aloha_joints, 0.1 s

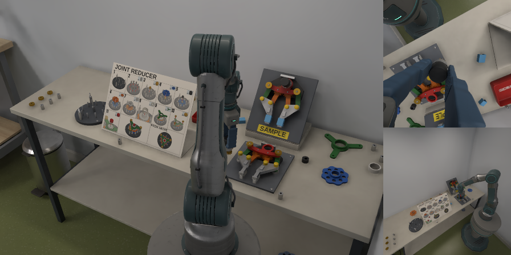R joints -30 10 125 1 44 60, 384 208 977, 1 2 -100, 51 86 2, 34. Torso joints 143. Base. Camera -573 -524 1911, 59 56 -59, 66 -75 -5
[-0.523, 0.177, 2.175, 0.021, 0.773, 1.049, 0.38, 0.143, 0.000, 0.000, 0.000]

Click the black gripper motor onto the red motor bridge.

[-0.438, 0.214, 2.122, 0.007, 0.796, 0.694, 0.31, 0.143, 0.000, 0.000, 0.000]
